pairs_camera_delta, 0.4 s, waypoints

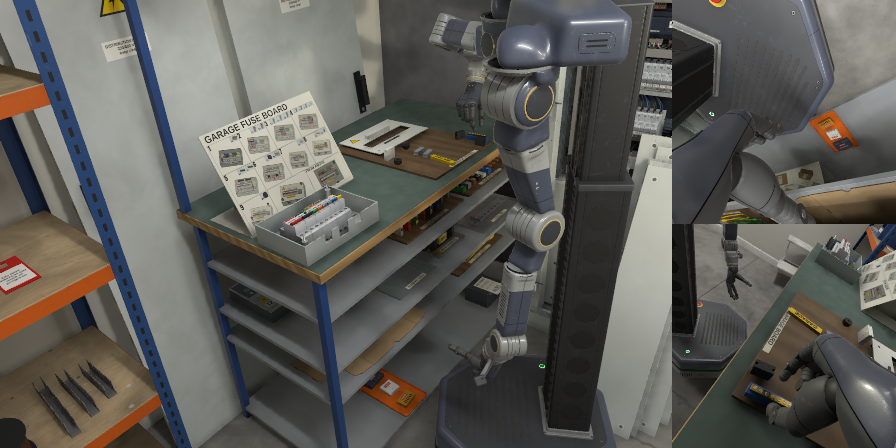R 475 -332 1867, 26 90 36, -64 44 -63, 17, tips 15 25 124, 15 69 125, 6 43 74, -10 40 66, -22 39 60. L 344 371 1503, -55 2 84, -58 -73 -36, 96, tips 15 12 123, 21 -106 124, 4 -106 125, -13 -107 122, -28 -104 102. Base. Camera 1616, -10 -86 -50

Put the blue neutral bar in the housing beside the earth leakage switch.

R: position x=+2 y=+33 z=+18 rotation rx=+0.0 ry=+0.2 rz=-0.5 grip=+1 thumb thumb_x=+0 thumb_y=+0 thumb_z=+0 index index_x=+0 index_y=+0 index_z=+0 middle middle_x=+0 middle_y=+0 middle_z=-1 ring ring_x=+0 ring_y=+0 ring_z=+0 little little_x=+0 little_y=+0 little_z=+0 | L: position x=+0 y=+0 z=+0 rotation rx=+0.1 ry=+0.0 rz=+0.0 | base forward=+0 left=+0 turn_left=+0.0
